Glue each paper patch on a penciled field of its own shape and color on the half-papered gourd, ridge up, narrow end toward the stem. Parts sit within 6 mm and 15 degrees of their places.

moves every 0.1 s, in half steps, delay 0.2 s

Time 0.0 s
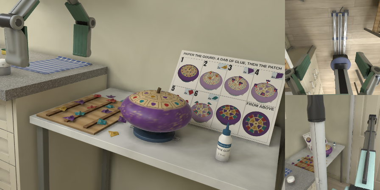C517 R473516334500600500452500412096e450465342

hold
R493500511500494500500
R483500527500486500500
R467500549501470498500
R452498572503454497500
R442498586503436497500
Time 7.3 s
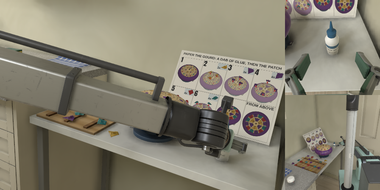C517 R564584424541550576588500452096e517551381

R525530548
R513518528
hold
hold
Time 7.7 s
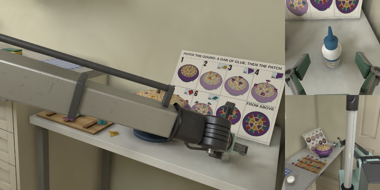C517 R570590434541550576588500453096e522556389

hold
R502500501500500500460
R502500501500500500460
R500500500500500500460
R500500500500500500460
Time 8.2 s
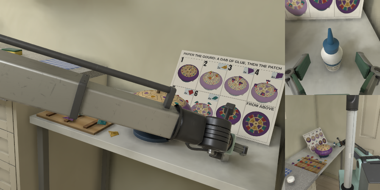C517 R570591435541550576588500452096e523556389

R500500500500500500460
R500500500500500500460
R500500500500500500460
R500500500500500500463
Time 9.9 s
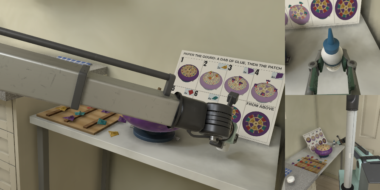C517 R569579437540550577584513448036e521544391

R469430548542536575500
R469440548541536579500
R470444550539536580500
R471448548539536582500
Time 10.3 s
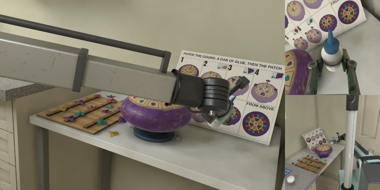C517 R564566444536547580559555441036e519535396

R471452548537536582500
R469454548537534582500
R468456550536534584500
R468458550534534585500
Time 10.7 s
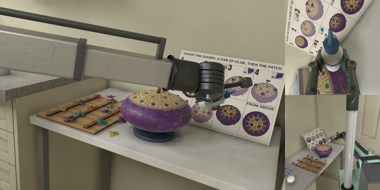C517 R560558452532545583515584448036e517529402

R470460550534534585500
R468462552531532587500
R467464554531530587500
R467468555529530588500
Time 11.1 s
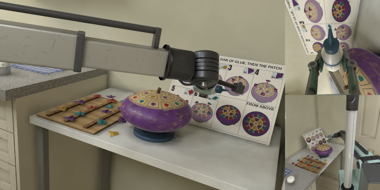C517 R555551460527543586465588468036e515524407

R465470557529530588500
R462472560526530590500
R460474566524528589500
R458476568522528589500
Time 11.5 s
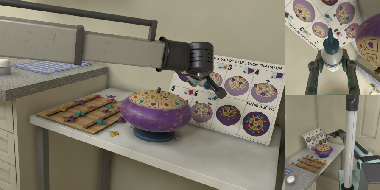C517 R549546470522540589423563490036e512521414

R456480573521526588500
R453488577520524584500
R453500577517522577500
R461518562512516559500
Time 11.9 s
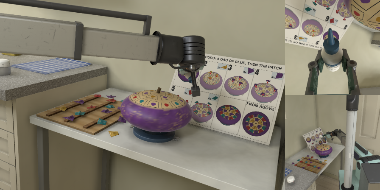C517 R542542481516538591402519510036e509519423

R475532541508510539500
R486530521
R496520507502502509500
hold
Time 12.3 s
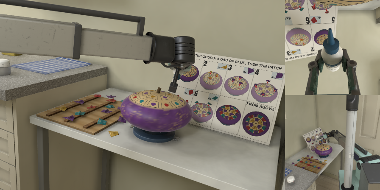C517 R537545491512536592403486518036e506523430

hold
R500500500
hold
R497508495
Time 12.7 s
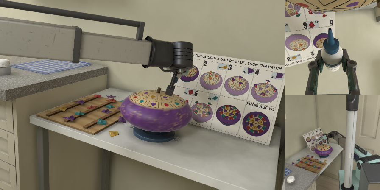C517 R536547491512536593403484519036e506524430

R493524488500502500500
R490538481
R489540480
R492534483
hold
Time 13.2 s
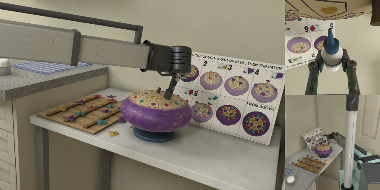C517 R535551489513536593403484520036e504528428

R500502500
R504486507
R501478521500500500500
R488476536496500501500
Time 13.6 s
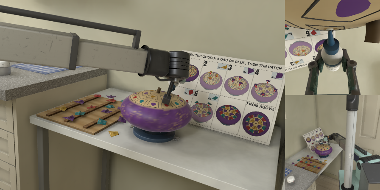C517 R535553488513536592403484520036e504530428

R475488547493500502500
R469506554491500502500
R470518542
R478526519
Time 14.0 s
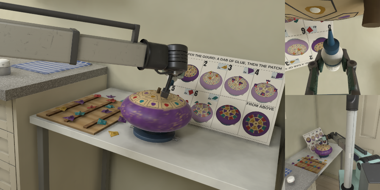C517 R532550495513539591403484520036e502526434

R487526501498500499500
hold
R500502500
R502486509
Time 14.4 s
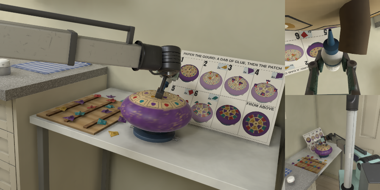C517 R529554497513540591403484521036e499528436

R496476509505498495500
R479468503515496483500
R461470492525494474500
R450474485531494469500
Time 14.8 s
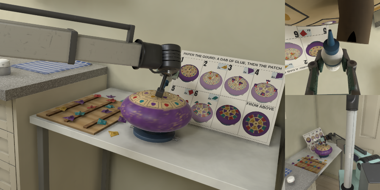C517 R529551498513538592403486519036e498527437

R447478482534494465500
R447480480532494465500
R447486480532494465500
R447490480534494465500
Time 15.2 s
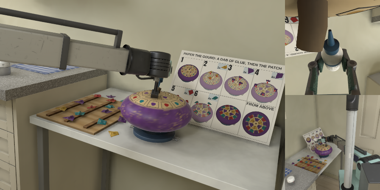C517 R520547496515519597401502515036e489533431

R457500483528494472500
R473514483517496482500
R489520487
R498516491503500497500
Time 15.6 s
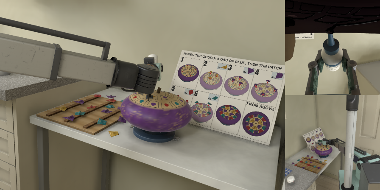C517 R513547493514501599402516513036e482541428

R500500500
R498486506
R494476498502500501500
R484470475508500500500
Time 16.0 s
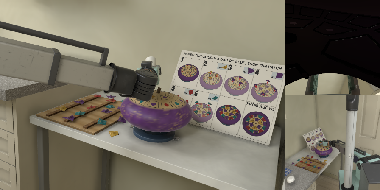C517 R513548492514500599402517513036e482543427

R475478452515500498500
R471492437517500498500
R476508442515500498500
R485522461
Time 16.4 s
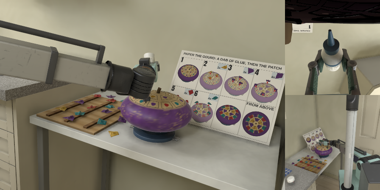C517 R510544486514494599403517515036e479542422

R495526478
R500518492
R500502500
R499484504500500500500
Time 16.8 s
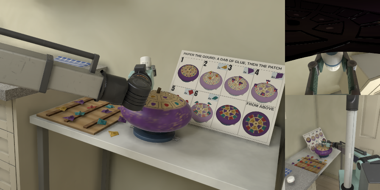C517 R508547481514490599403517515036e477547418

R505474495503500503500
R517470475507498506500
R530480456510498511500
R539496444511498513500
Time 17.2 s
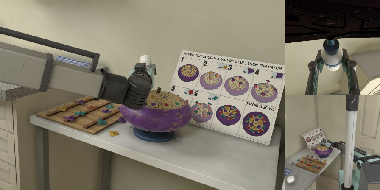C517 R508544480513489598402516515036e478545417

R536512449510498511500
R524524465
R513526483
R504518493499500502500
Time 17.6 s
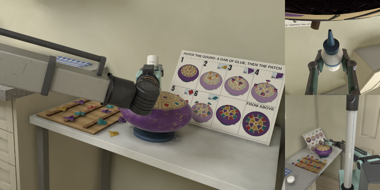C517 R514545472513484598402509515036e483548411

R500502500
R499484504
R511474505501500502500
R532472502502500507500
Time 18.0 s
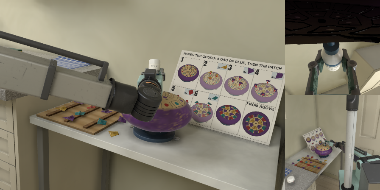C517 R514546472513485598401509515036e483549410

R553484501501498511500
R568500501502498515500
R560514501501498513500
R538526497
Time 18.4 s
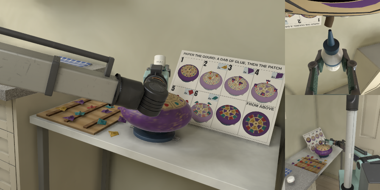C517 R521543472513484598401504514036e490546410

R516528496
hold
R500500500
R501484502
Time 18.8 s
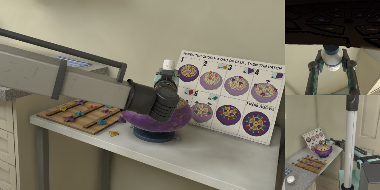C517 R526547472513484598401500514036e495550410

R513478497
R530482489498500501500
R547500479494500500500
R558520474491500502500
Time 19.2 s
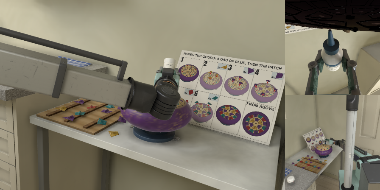C517 R527544471514485598401500514036e496547410

R551524478
R533518486496500501500
hold
hold
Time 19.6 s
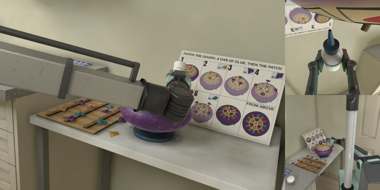C517 R536547468513489598401500513036e504548407

hold
hold
R498512499
R496524501
R496524501
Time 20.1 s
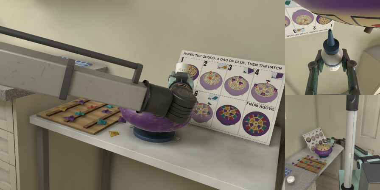C517 R536548467514489599401500514036e504548406

R498512501
R502492501498500499500
R507480506
R514476524494500500500
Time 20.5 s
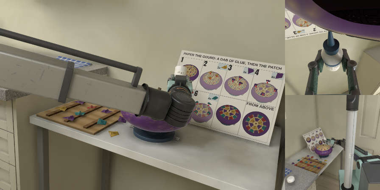C517 R536550467513490599401500513036e504550407

R521480545489500501500
R529498561485500502500
R529512563483500502500
R519524544
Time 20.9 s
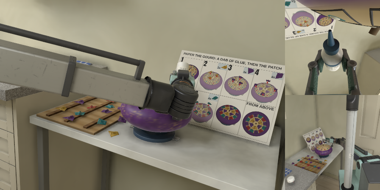C517 R539547473513494599401500513036e507545411

R507530520
R499524504
R498512501
R501492504
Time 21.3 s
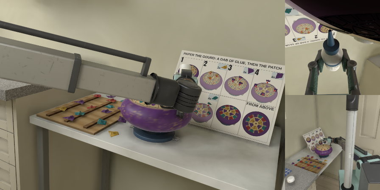C517 R541551478513500599401500513036e509546416

R504480509498500501500
R505476530495500503500
R501482550489500501500
R499500568485500502500
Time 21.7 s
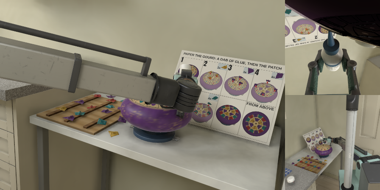C517 R541549480513501599401500513036e510544417

R498514570483500502500
R496524547
R495528519
R496522501
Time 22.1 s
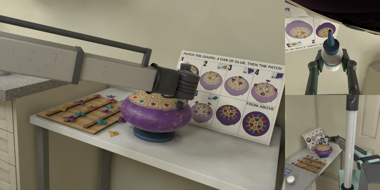C517 R541550490513509599401500513036e510541427

R496510499498500499500
R501492504
R503482513
R494478530491500502500
